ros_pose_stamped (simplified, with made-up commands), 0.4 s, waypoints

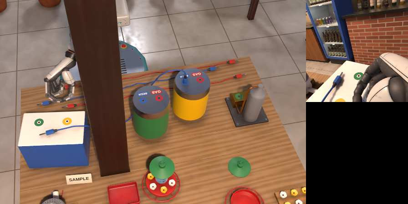R 843 -206 254, 69 6 -72, 9 -100 0, 0, tips 24 59 154, 27 75 156, 9 62 99, -14 57 88, -30 57 80. Base. Camera 1889 -34 1563, -59 13 -79, 19 98 1
pose: {position: {x: 0.8426, y: -0.2059, z: 0.2539}, orientation: {x: -0.926, y: -0.040, z: -0.375, w: 0.016}}
gripper: {position: 0.0000}
thumb: {thumb_x: 0.0241, thumb_y: 0.0590, thumb_z: 0.1542}
index: {index_x: 0.0266, index_y: 0.0750, index_z: 0.1561}
middle: {middle_x: 0.0089, middle_y: 0.0619, middle_z: 0.0989}
ring: {ring_x: -0.0140, ring_y: 0.0574, ring_z: 0.0882}
little: {little_x: -0.0295, little_y: 0.0567, little_z: 0.0797}
base: {forward: 0.0000, left: 0.0000, turn_left: 0.000}

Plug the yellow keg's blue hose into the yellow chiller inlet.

pose: {position: {x: 0.8456, y: -0.2077, z: 0.2641}, orientation: {x: -0.929, y: -0.058, z: -0.365, w: 0.008}}
gripper: {position: 0.0153}
thumb: {thumb_x: 0.0239, thumb_y: 0.0379, thumb_z: 0.1548}
index: {index_x: 0.0247, index_y: 0.0949, index_z: 0.1569}
middle: {middle_x: 0.0089, middle_y: 0.0619, middle_z: 0.1046}
ring: {ring_x: -0.0140, ring_y: 0.0575, ring_z: 0.0899}
little: {little_x: -0.0300, little_y: 0.0559, little_z: 0.0804}
base: {forward: 0.0000, left: -0.0001, turn_left: 0.000}
